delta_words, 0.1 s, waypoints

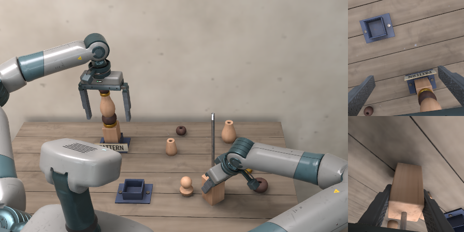R 73 1013 1014, -29 87 41, -82 0 -57, 55. L -269 839 1187, 0 100 0, -99 0 17, 128. Base. Camera 1075, -3 58 81, 100 5 0

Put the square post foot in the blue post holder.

R left 1 up 35 near 2 tipaway 0 close 10 L right 0 tipaway 0 B499499500
